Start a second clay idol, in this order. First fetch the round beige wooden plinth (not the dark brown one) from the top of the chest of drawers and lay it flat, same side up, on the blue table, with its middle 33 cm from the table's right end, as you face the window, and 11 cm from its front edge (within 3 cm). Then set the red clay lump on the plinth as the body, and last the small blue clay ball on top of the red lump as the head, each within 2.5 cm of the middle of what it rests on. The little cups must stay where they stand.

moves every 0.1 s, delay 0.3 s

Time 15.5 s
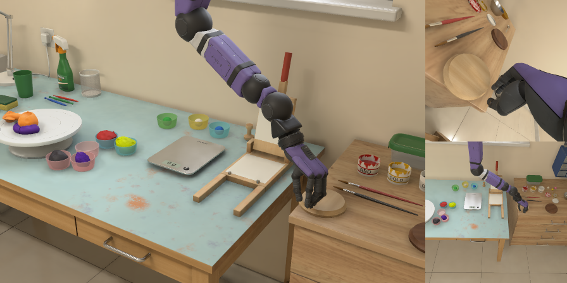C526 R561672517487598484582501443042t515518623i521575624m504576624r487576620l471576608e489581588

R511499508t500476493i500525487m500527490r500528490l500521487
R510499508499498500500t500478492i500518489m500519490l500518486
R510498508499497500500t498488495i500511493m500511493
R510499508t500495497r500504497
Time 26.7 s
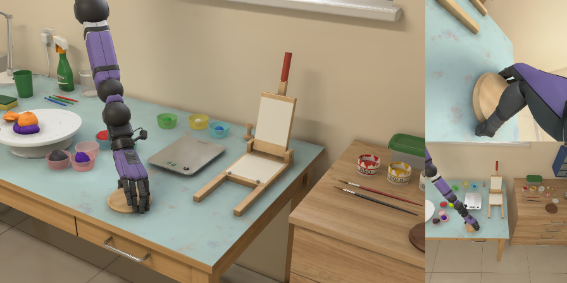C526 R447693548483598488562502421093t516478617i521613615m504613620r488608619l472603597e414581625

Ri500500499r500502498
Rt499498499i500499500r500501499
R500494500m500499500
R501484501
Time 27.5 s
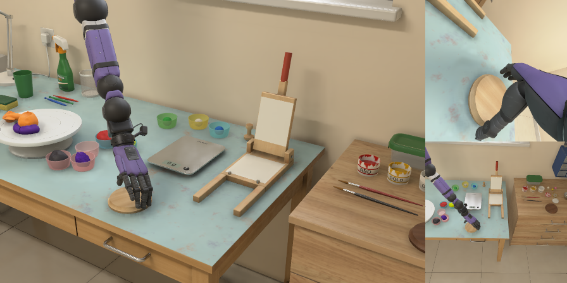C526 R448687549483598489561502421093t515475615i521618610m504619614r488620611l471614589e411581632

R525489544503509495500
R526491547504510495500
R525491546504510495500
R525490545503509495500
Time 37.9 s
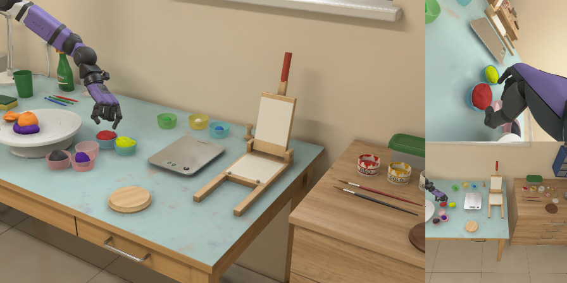C526 R414678634485595472586499449036t515510613i515585614m506536587r492531579l482533570e333580675

R500503501496490503500
R501502501497493502500
R500501500499496501500
hold
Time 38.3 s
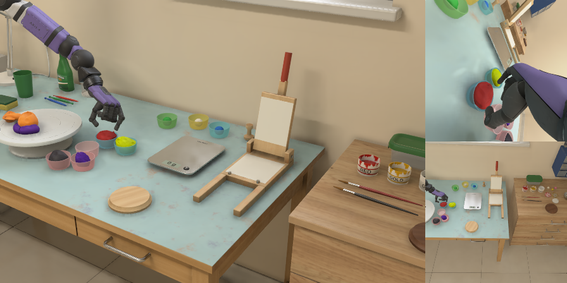C526 R414679634486591462594501466036t515510613i515585614m506536587r492531579l482533570e333580675

hold
hold
hold
hold
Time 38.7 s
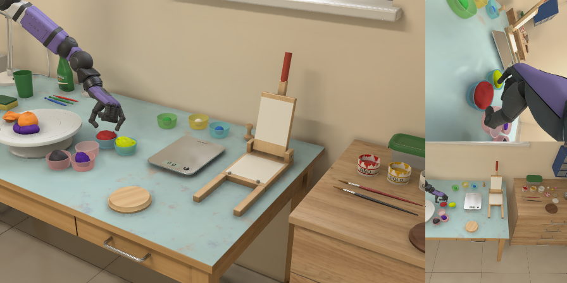C526 R414680634486591460596502471036t515510613i515585614m506536587r492531579l482533570e332580675

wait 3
R500506499
R500512498
R500513498
R500511499
R500507500
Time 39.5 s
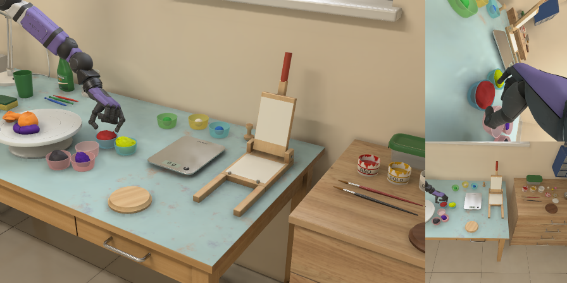C526 R414682634486591460596502471036t515510613i515585614m506536587r492531579l482533570e334580676

hold
hold
Rt501500501
Rt501503496i500496494
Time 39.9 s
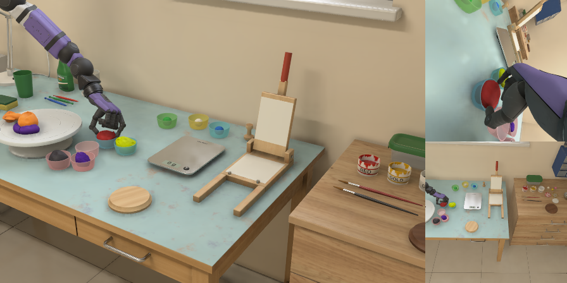C526 R414685634486591460596502471036t515510613i515585614m506536587r492531579l482533570e337581675

R499501500t502510493i501490492
Rt500505499i500495500m500499499r500500498
R500501499500500501500t500509498i501491499m500498496r500499496l501499497
R501502500t501513497i502485497m500498496r500499496l502499496
R500503500t501513496i502486495m500498496r500499496
R499503500m500498496r500499496l502500496
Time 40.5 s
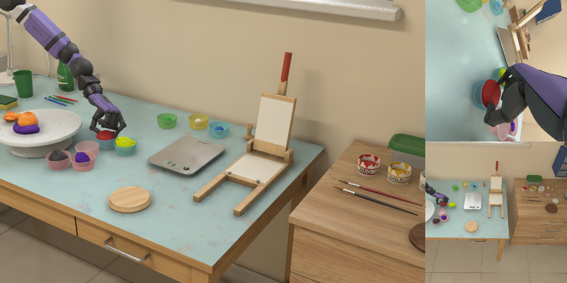C526 R414685634486591460596502471028t515515610i515581611m506536586r492531578l482533570e337581675

R499503500500500501500t502511497i502490496m500498496r500499496l501499496
R499503500t502511497i502490495m500499496r500499496l501499496
R499503500t502511497m500499496r500499496l501499496
Rt503513495i502489494m500499496r500499496l501500496
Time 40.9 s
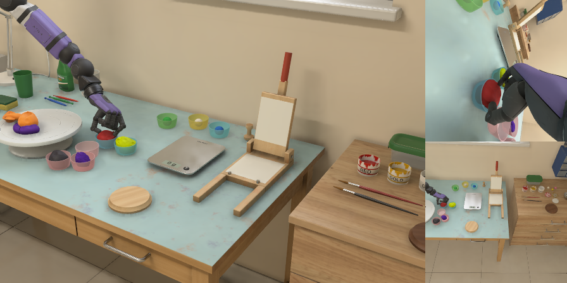C526 R414686633485591460596502471020t515519607i516575608m507533581r492530573l483531565e338581675

Rt502509496i501493496m500499496r500499496
Rt502507497i501495497m500499496r500499496l500500498
Rt502505498i501497499m500500497r500500496l500500498
Rm500501499r500501498l500501501
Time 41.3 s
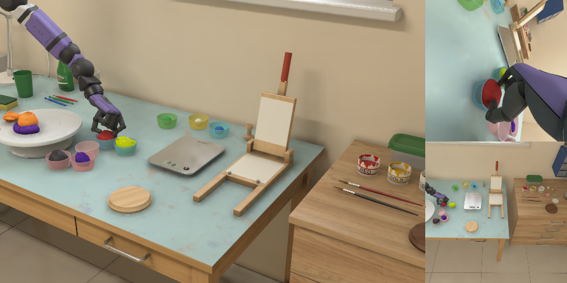C526 R414686633485590460596503470014t515522605i517573604m507531574r492528567l483530558e338581675

R499503500499499502500t502509497i501491497
R499504500497499503500t502513496i502487495r499501499
R499504500496500503500m500500498r499500497l501500500
R499505500496500503500t502513496i502488496l501500499
R498505500497500503500r500500497
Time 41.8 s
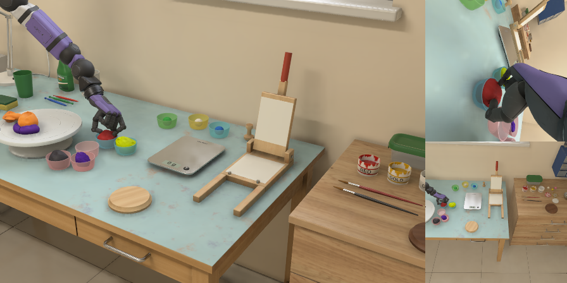C526 R414687633483589458596504471013t516524604i517571604m507532573r492529566l483531559e339581675

R498505500498500502500m500500499
hold
Rt503510498i501491498m500500499
Ri501492498
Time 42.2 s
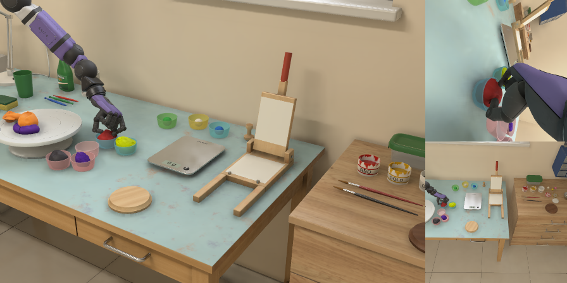C526 R414687633481587454595505471010t515526603i518569603m507532571r492529564l483531557e342581674

Rt503508499i501493499
Rt503507499i501494499
Rt502505499i500495499
Rt502504500i500497500
Rt502503500i500498500m500500501l500500501
Rt502502500m500501503r499501501l501500503
Rt502501500i500498500m500501506r499501503l501500505
Ri500499500m500501507r500501504l501500506
Rt502500500m500501506r500500504l500500506
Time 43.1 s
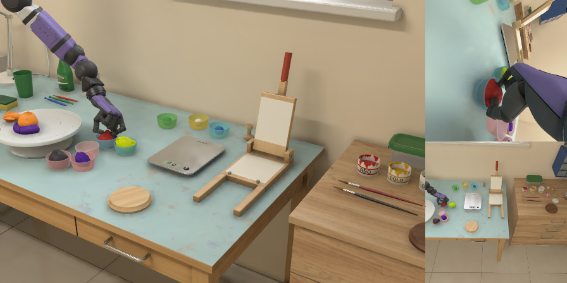C526 R414687633481587454595505471009t515527603i517569604m507533572r492529566l483531558e342581674

Ri500498500m500501505r500500503l500500505
Rt502501500i500497500
Rt502502501m500500501r500500499l501501501
Rt502504500i501494499m500500499r500500498
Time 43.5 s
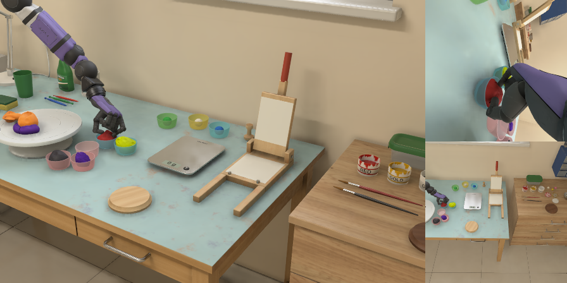C526 R414687633481587454595506471010t516527603i517570604m507534579r492530571l483531564e342581674

Rt502508498i501490497m500500497r500500496l501500498
Rt502512497i502487495m500499496r500499496l501500497
R498502500m500499496r500499496l501500496
Rt503512497m500499496r500499496l501500497
R498501500i502489495m500499496r500499496l500500497
R498500500t503512496i502489495m500500496r500500496
R498499500i502489495m500500497
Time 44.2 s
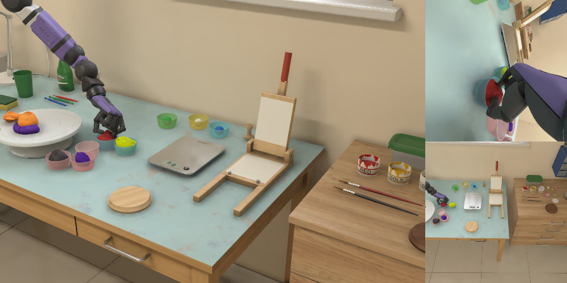C526 R414687633481587454595505471006t516528603i518567604m507533575r492529568l483531560e342581674

R499498500i502489495m500500498r499500497l501500499
R499497500t502511495i502488495
R500496500t502512495m500500499
R500496500
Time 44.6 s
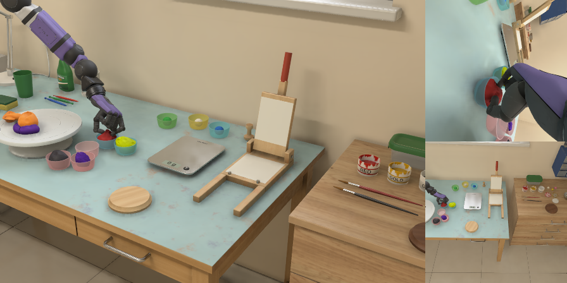C526 R413686633480587454595506471004t517530603i518566604m507532571r492529564l483531557e341581674

R500497500t501512495i502489495
R500498500
Rt501510495
Rt501509496i502491496
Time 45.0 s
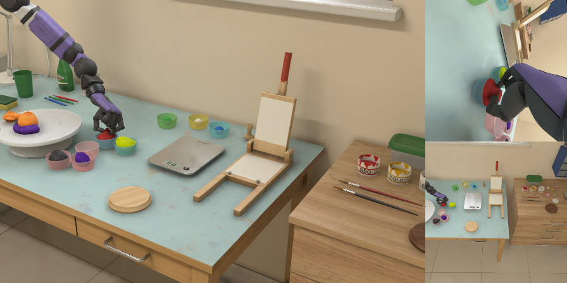C526 R413685633480587454595506471002t518532604i518564604m507532570r492528564l483531556e340581674

Rt500508496i501492496
Rt500506497i501493497
Ri501494498
Rt500505498i501495498
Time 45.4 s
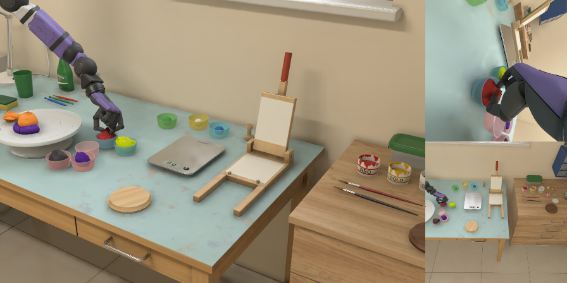C526 R413685633480587454595506471001t518532604i518564604m507532570r492528564l483531556e340581674

Rt500504498
Ri501495498m500500502r500501500l501500502
Ri501496498m500500503r500501501l501500503
Rt500504498r499501506l501500505
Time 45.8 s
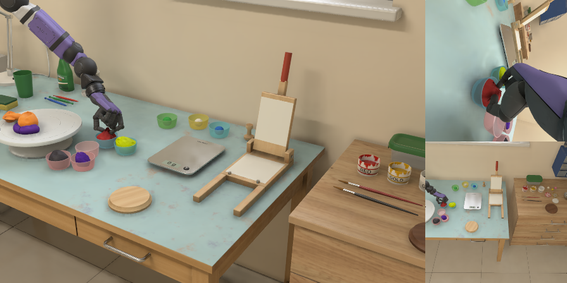C526 R413685633480587454595506471002t518532604i518564605m507532570r492528564l483531556e340581674

Rr499501507l501501505
Rr498501507l501501505
Rr498502507l501501505
Rr499502507l501501504
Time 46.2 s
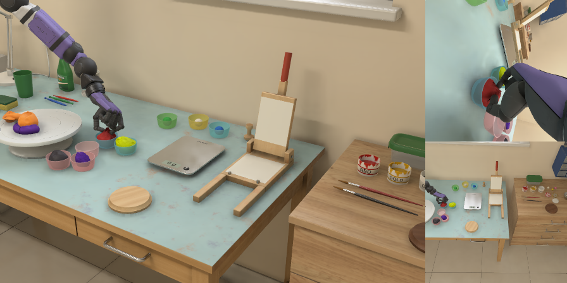C526 R413685633481587454595506471002t518531604i518565605m507532573r492529570l483531561e340581674

Rr499503507l501501504
Rr500503507l501500503
Rr500503507l500500503
Rr500504506l500500503
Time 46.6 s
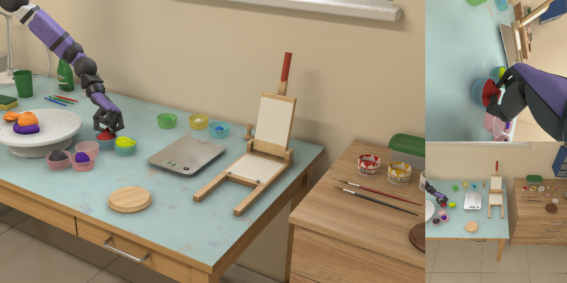C526 R413685633481587454595506471002t518531604i518565605m507532573r490532578l484532566e340581674

Rr500504506
Rr499504506l501500502
Rr499505506l501500502
Rr500505506
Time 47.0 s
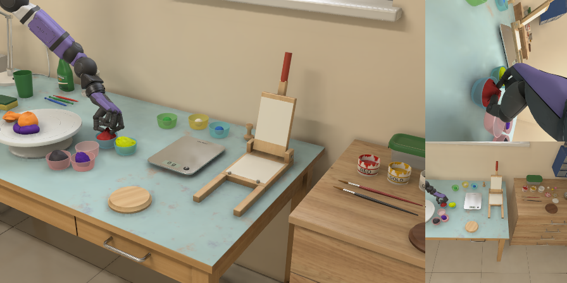C526 R413685633481587454595506471002t518531604i518565605m507532573r490537587l484532570e340581674

Rr500505506l500500502
R500500500500500499500r500504505l500500502
R500501499499500498500r500503504l500500502
R499501499499500498500r500503504l500500502
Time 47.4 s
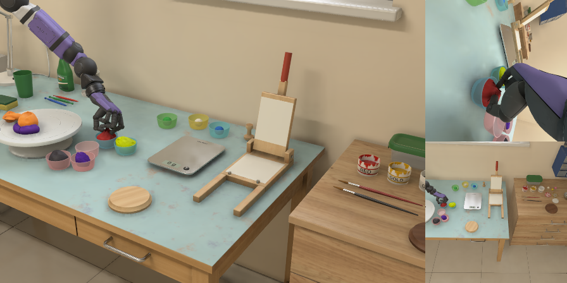C526 R413685633481587454595506471002t518531604i518565605m507532573r489543595l485532572e340581674

R500500500499500498500l500500502
R500501500499500497500r500502503l500500502
R500501500r500501503l500500502
R500501500500500498500r500501503l500500502
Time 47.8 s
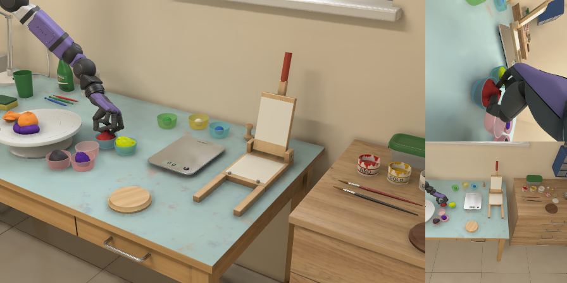C526 R413685632483586453596503471002t518531604i518565605m507532573r489546600l485532575e340581674

R500501500500500498500r500501503l500500502
Rr500502503l500500502
R500500500499500499500r499502503l500500502
Rr499502503l500500502
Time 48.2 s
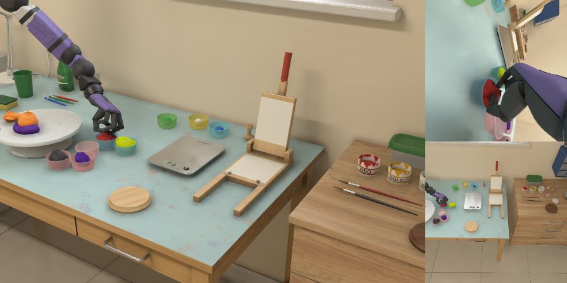C526 R413686632486587452596499471002t517531604i518565605m507532573r489548604l485532577e339581674

Rr500502503l500500502
Rr500502503l500501502
Rr500502503l500501503
Rr500503502
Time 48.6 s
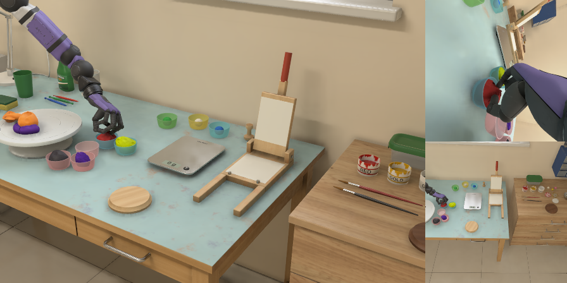C526 R413686632487587452596498471002t517531604i518565605m507532573r489551608l485532580e340581674

R500500500501500499500r500503502
R500500500502500499500r500503502l501501502
R499500499502500499500
R500500500502499498500r500501502l501501502
R500500500502500498500r500501502l500501502
R500500500502500498500r500502502l500501502
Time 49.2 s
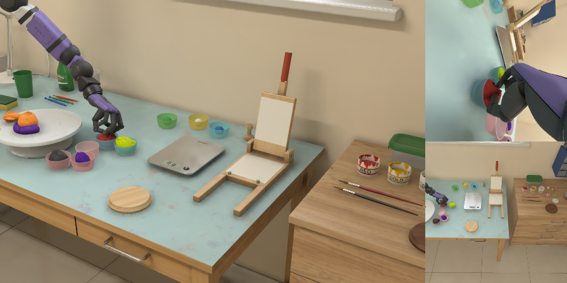C526 R414686632488588454596498471002t517531604i518565605m507532573r488555612l485534584e339581674

R500500500502500498500r500503502l500501502
Rl500501502
R500500499502500498500r499502502l500501502
Rr499502502l500501502
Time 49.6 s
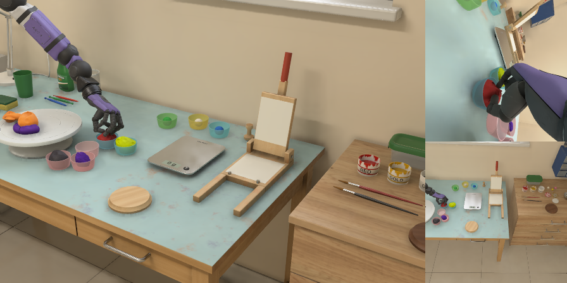C526 R414686633490589456596496471002t517532604i518565605m507532573r488557615l485535587e337581675

Rr500502502l500501502
Rr500503502l500501502
Rr500503502l500501502
Rr500503502l500501502
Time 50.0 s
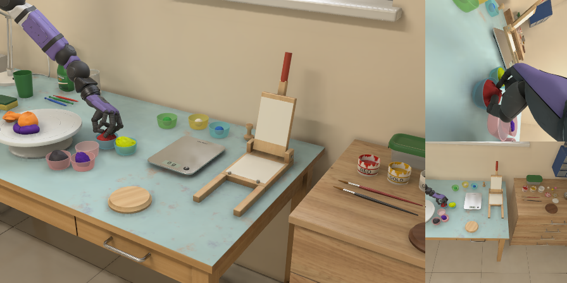C526 R414686632492590458595495471002t517532604i518565605m507532573r488560617l485536589e336581676

Rr500506501l502500501
hold
hold
hold
hold
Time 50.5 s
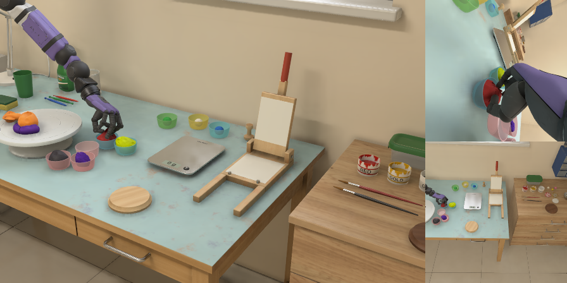C526 R414686632492590458596495471002t517532604i518565605m507532573r488568619l485535591e336581676

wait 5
R500501500503500499500
R500502500505499497500
R499502500505499497500
R499501500505500498500
R499502500505500498500
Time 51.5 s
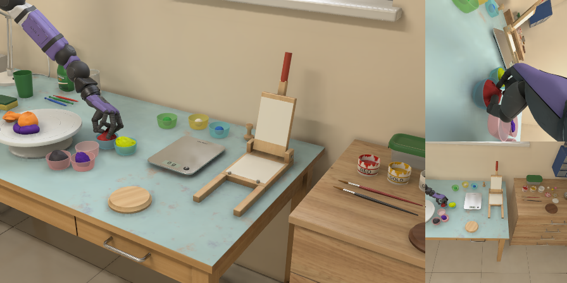C526 R414686633493592461595495471002t517532604i518565605m507532573r488568619l485535591e336580677

R499502500504500498500
hold
hold
R499502500503499499500
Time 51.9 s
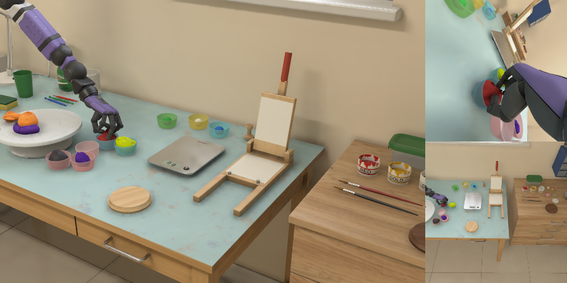C526 R414686633497595468595493471002t517532603i518565605m507532573r488568619l485535591e335580679

R499502500506499498500
R499502500507500497500
R499502500507500498500
R498502500506499498500r499501501
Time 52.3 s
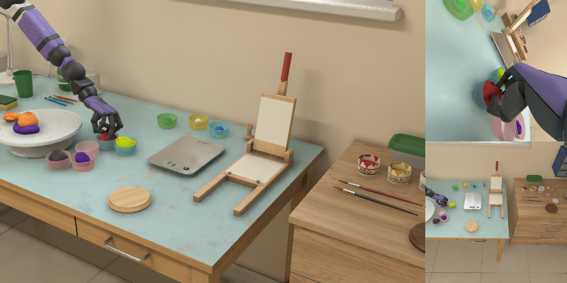C526 R414686633499596472596493471002t517532603i518565605m507532573r488568619l485535591e335580681

R498503501505499498500
Rr500501501
hold
hold
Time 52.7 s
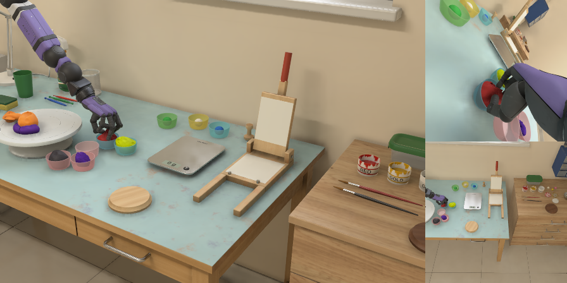C526 R414686633502598479595491471001t517532603i518565605m507532573r487568619l485535591e337580683

R499503501503500500500
R498503502504500499500
R498503502506499498500
R498503502508499496500
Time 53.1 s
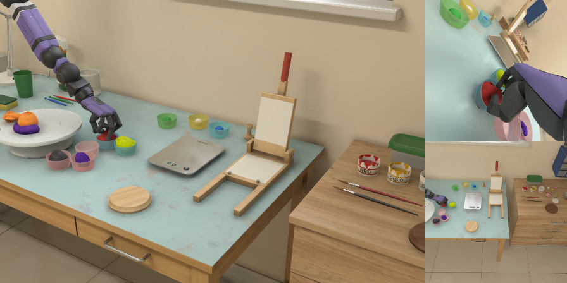C526 R414686633504598481595491471001t518532603i518564605m507532573r487568620l485535591e337580684

R498503501509499495500t500503499
R497502502509498495500
R497502502509498495500
R497502502510499495500
